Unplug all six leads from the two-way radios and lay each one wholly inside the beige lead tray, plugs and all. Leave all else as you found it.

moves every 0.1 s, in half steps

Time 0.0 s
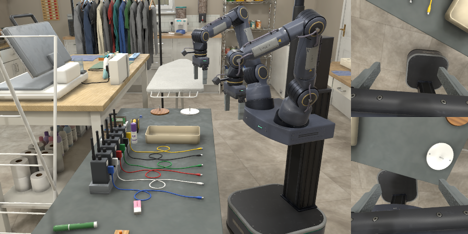C520 R530604678500600500470500595110e586524728 L558616578500600500470500595110e629526583

R502498501 L502498501
B501502499
B502508497
B504515493
B506523490
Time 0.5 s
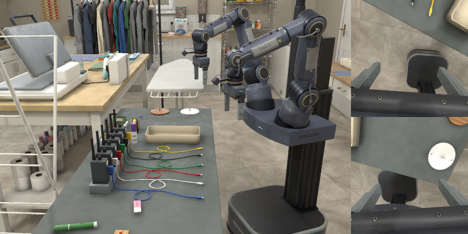C520 R531604675500600500471500596110e587524726 L557616575500600500471500596110e629526580

B509531487
B511539484
B512544481
B514550478
B516555476
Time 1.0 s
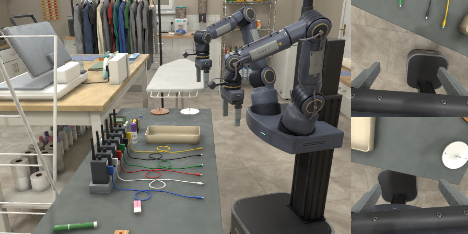C520 R532604659500600500477500597110e591524707 L551616558500600500477500597110e624526559

B518561474
B519565472
B520568470
B520569470
B520570470
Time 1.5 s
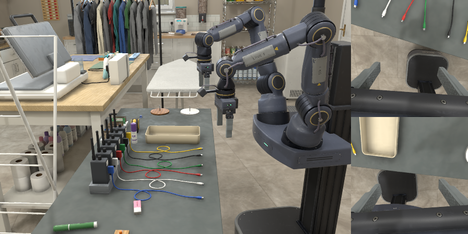C520 R531604634500600500488500599110e596524677 L540616532500600500488500599110e613526526

B521571469
B521571469
B520568471
B519566472
B519564472
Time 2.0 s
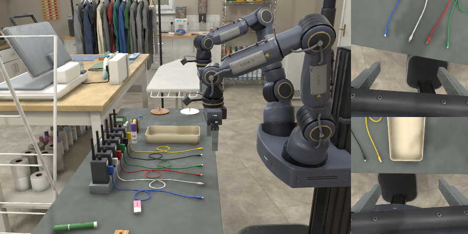C520 R528604609500600500498500600110e597524644 L526616506500600500499500600110e597526492

R502500500 B517560474
B516555476
B514550478
B512543482
B511537484
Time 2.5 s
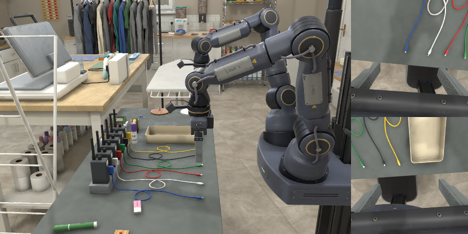C520 R524604590500600500506500600110e595524619 L514616488500600500506500600110e583526468

B509530487
B506523490
B503514494
B502507497
hold
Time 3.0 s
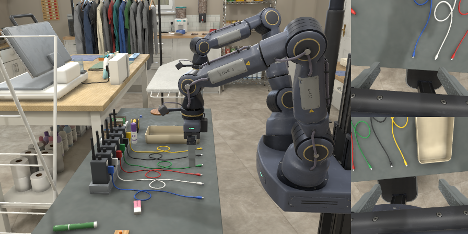C520 R523604584500600500509500600110e594524609 L510616482500600500509500600110e577526459

hold
hold
hold
hold
R500502502502500500500
R496506506506500502500
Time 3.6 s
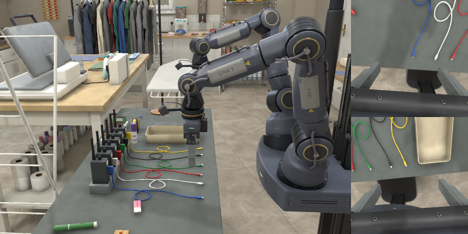C520 R523604585500600500509500600110e594524609 L509616483500600500509500600110e577526459

R490514510510500502500
R482522516516500504500e472508503
R472530521520500506500e462512507
R462536523524498509500e454516509
R454538521526496513500e448520509
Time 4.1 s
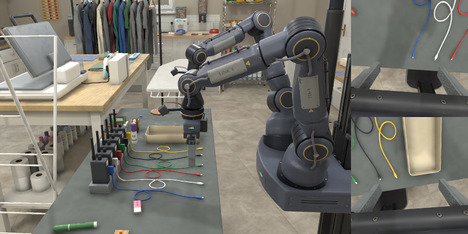C520 R515611590495598518509482598110e586526610 L509616483500600500509500600110e577526459

R446540519524496517500e444526513
R438540513522494522500e440532517
R430540506519490528500e439538523
R424538494513488532500e441544529
R422532482505488534500e443550531
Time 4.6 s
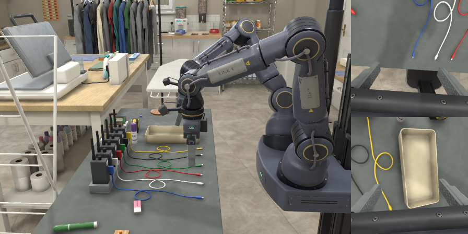C520 R497622591472590532507468595110e571535615 L509616483500600500509500600110e577526459

R421526472499490536500e445556535
R423518466493490538500e453558539
R427510460487490540500e459560541
R433498457483490538500e467560541
R441490459479492536500e473558541
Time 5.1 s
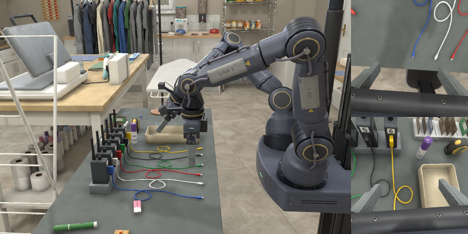C520 R478625582442579521508480598110e559550625 L509616483500600500509500600110e577526459

R447484465477494535500e479556538
R457478471479496530500e485548532
R467478477483498526500e489542526
R478480482486498520500e492532520
R486486488490498512500e496522514
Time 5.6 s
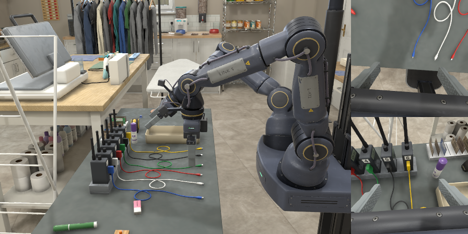C520 R468620575425566507508498600110e556562633 L509616483500600500509500600110e577526459

R494490496494500506500e498512508
R498494498498500504500
R502498500
hold
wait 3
R504498500
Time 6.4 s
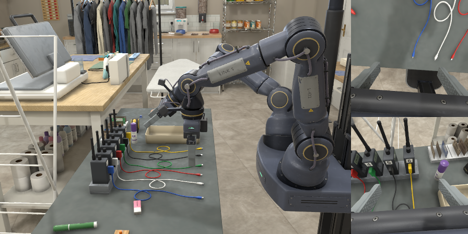C520 R468620575424564506508500600110e555563634 L509616483500600500509500600110e577526459

hold
hold
hold
R484518502500500500460 L507494474
R464538505500500500460 L511488446
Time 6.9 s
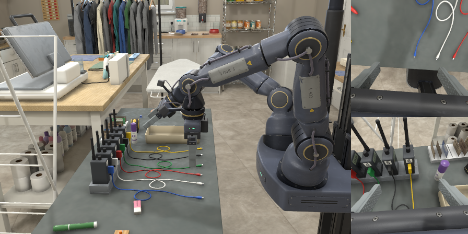C520 R465622576424564507508500600110e555564634 L510615479500600500509500600110e578525458

R450550507500498500460 L516482416
R446548505 L520478402
R448540505500498500460 L522476393
R450534503500500500460 L520476396
R452530505500500500460e474540487 L518480408
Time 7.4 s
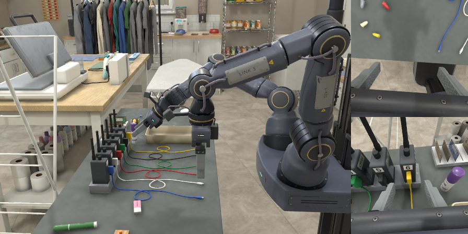C520 R451634577424565506507500600048e547574631 L514610454500600500509500600110e588524454

R458524503500500502473 L514484430
R474514503 L509490462
R492502500
hold
R502498502500500500472
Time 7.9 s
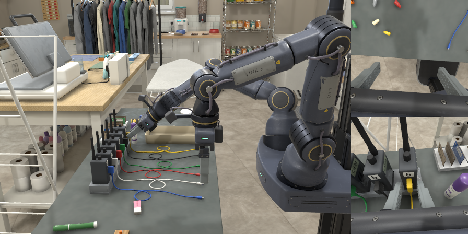C520 R447636577424564506507500600029e543579629 L516608447500600500509500600110e590525454

hold
L502498500
hold
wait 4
L504498502
hold
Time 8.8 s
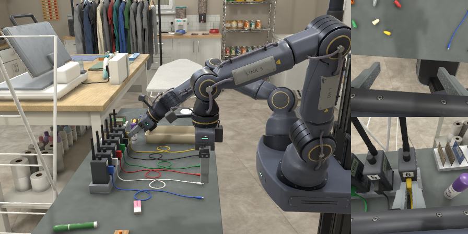C520 R447637577424564506507500600009e543579629 L516608447500600500509500600110e590525454

hold
hold
R516498500
R532496497
R546492497 L504498500
R550484495
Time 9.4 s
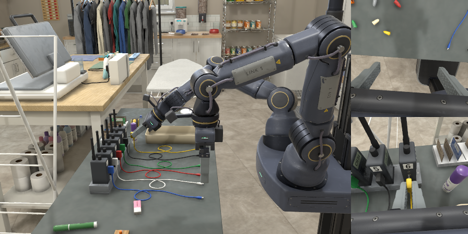C520 R453636577423564506507500600009e545577631 L516608447500600500509500600110e590525454

R544460495498498500500
R540434493498496500500
R542410493500496502500e538446511
R546398493500496502500e544442509
R546396493500496502500e548440507
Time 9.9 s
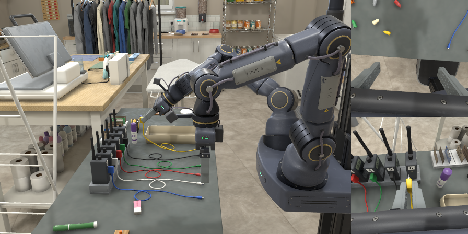C520 R464616575422563503504500600009e554564634 L516608447500600500509500600110e590525454

R546392491500496502500e550438503
R544394491500496502500e550444501
R546394491500494502500e554446499
R546394491e554450497
R544394493500496502500e552456495
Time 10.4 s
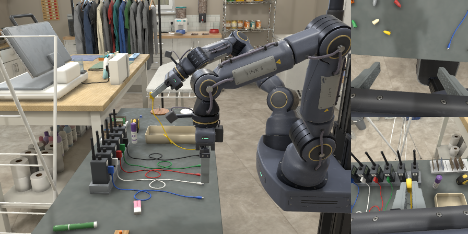C520 R475589572421562500500500600009e569549634 L516608447500600500509500600110e590524454

R540392493500494502500e548462495
R532392495500494502500e542470495
R518402500498494502500e526480493
R506410504500494502500e514488496
R492426508500494504500e500496496
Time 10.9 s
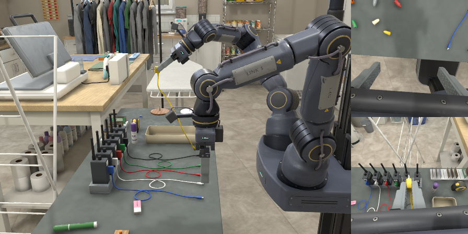C520 R480565572421561496495501600009e578542633 L516608447500600500509500600110e590524454

R480436510500494504500e488502496
R468448513498494504500e478510496
R458456517500494504500
R453464523500494504500
R455466527500492504500
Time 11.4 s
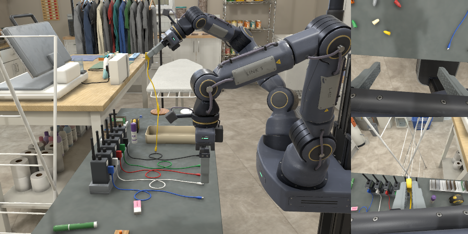C520 R470551576419558490489501599009e572544631 L516608447500600500509500600110e590524454

R461468537498492504500
R471470547500492504500
R485468560500492506500e498518520
R498470570500492504500e511520530
R512476580500494504500e525516535
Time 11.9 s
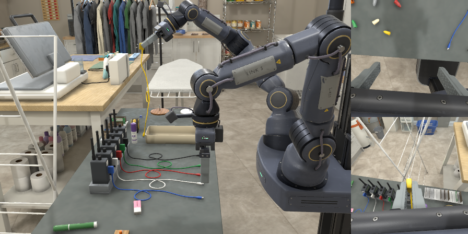C520 R465544591419556484481500598009e571549635 L516608447500600500509500600110e590524454

R524480579500494504500e535514537
R532482573500494504500e537514537
R530486567498494502500
R527488559
R525490551500496502500
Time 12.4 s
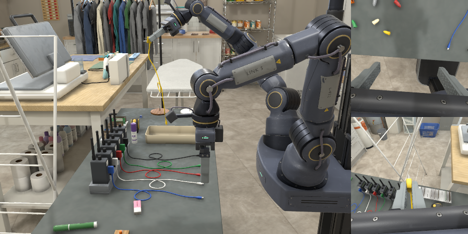C520 R472540609418554480477501597009e580552644 L516608447500600500509500600110e590524454

R521490542
R517492534
R513494526500498500500
R510496518
R506498510
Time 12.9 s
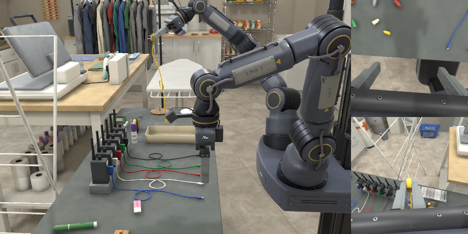C520 R475539616418553478474500597009e584554647 L516608447500600500509500600110e590524454

hold
hold
hold
hold
hold
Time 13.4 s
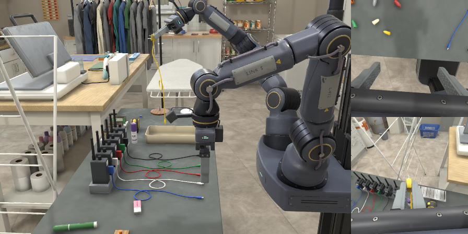C520 R475539616418553478475500597009e584554647 L516608447500600500509500600110e590524454

hold
hold
hold
hold
hold
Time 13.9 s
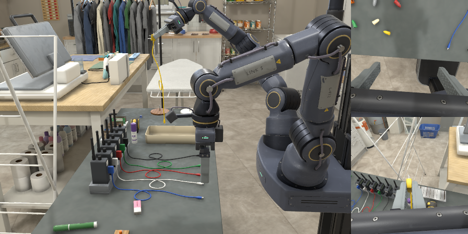C520 R475539616418553478475500597009e584554647 L516608447500600500509500600110e590524454

hold
hold
hold
hold
hold
R500522506502502500500e500514510
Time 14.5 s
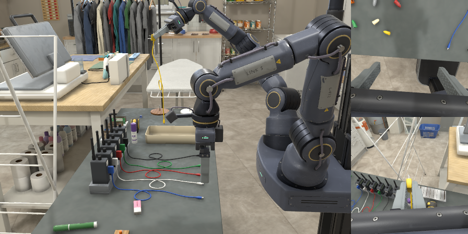C520 R475539616418553479475500597009e584554647 L516608447500600500509500600110e590524454

R496550516504504498500
R495580524504506496500
R499596528504508494500
R511602528502508494500e531532531
R523600528498508494500e537536533
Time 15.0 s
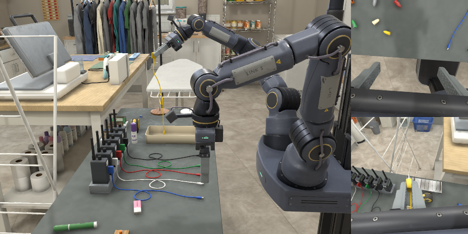C520 R474559622419557485480498598009e589560653 L516608447500600500509500600110e590524454

R535600525492508494500e549540535
R542596519490508494500e555534531
R546598515492514494500e558518521
R546596509498520492500e554496505
R544596501502528490500e542472489
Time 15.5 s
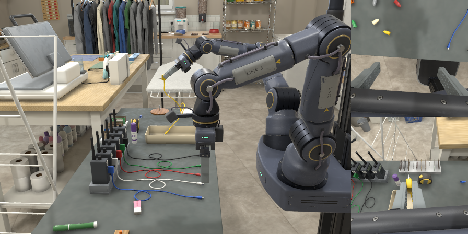C520 R486588627421561493494504600009e603566659 L516608447500600500509500600110e590524454

R540600493500532488500e526458479
R532600481492526486500e500470484
R523600471484520482500e478496496
R509600458478518480500e454514503
R495592448474518483500e436526505
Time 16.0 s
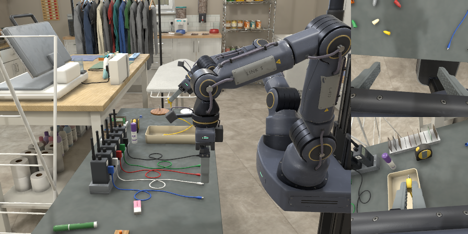C520 R491615620430571501517515597009e602562657 L516608447500600500509500600110e590524454

R479582438474520489500e424534504
R469572437474522495500e418540500
R465570437472524497500e416550498
R467564449472524495500e424552496
R477560467476526491500e438550495
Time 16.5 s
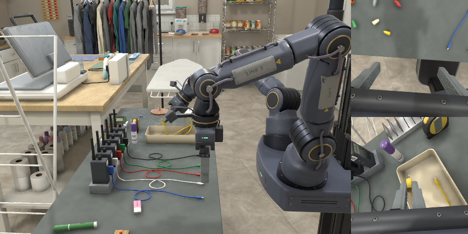C520 R482634606434575497538536585009e581573657 L516608447500600500509500600110e590524454

R488550488478526488500
R502542510480526486500
R511536526480526484500
R513528528482522486500
R510522522486516490500
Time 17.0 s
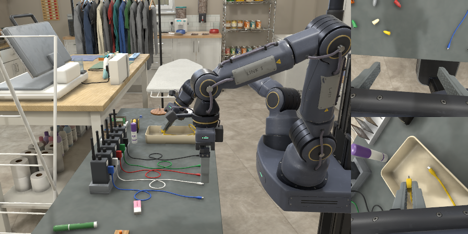C520 R483644609443582496559544568009e577580658 L516608447500600500509500600110e590524454

R508512512494510494500
R504502504498504498500
hold
hold
hold
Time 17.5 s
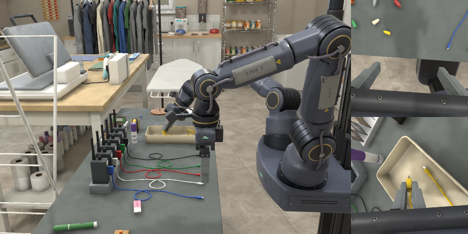C520 R483645610445583496562544565009e578581658 L516608447500600500509500600110e590524454

hold
R502498500500500500519
hold
hold
hold
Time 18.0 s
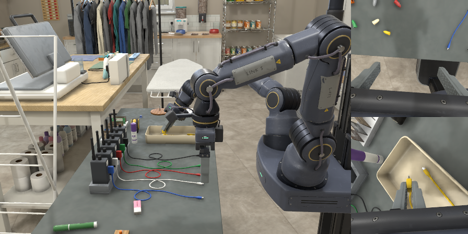C520 R483645610445583496562544565013e578581658 L516608447500600500509500600110e590524454

hold
hold
R506490500502498500500
R520468502506494502500
R530448497512490506500e530462499
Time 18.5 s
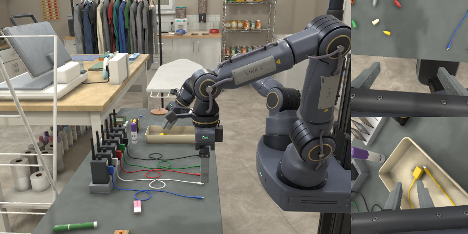C520 R485642611444583497561543567028e579578658 L516608447500600500509500600110e590524454

R530436483518484510500e526454493
R511442460524478509500e496458482
R479466436526476511500e451478469
R452488417526476511500e417498458
R442498409526476511500e405510450
